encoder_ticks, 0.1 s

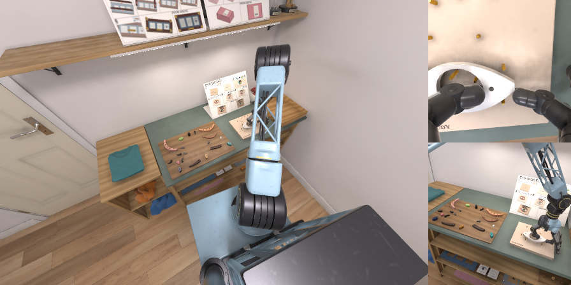R joints 28 55 -12 87 17 39 45, 665 -444 42, 0 0 -100, -6 -100 0, 33, tips 0 -30 158, 30 94 177, 0 26 161, -30 94 177. Torso joints 522. Camera 9 177 904, 55 -21 -81, -36 -93 0
2369,2677,1908,3043,2237,2491,2562,33,0,-30,158,30,94,177,0,26,161,-30,94,177,522

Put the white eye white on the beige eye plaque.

2375,2679,1915,3045,2242,2483,2555,18,0,-23,155,30,94,177,0,16,156,-30,94,177,522
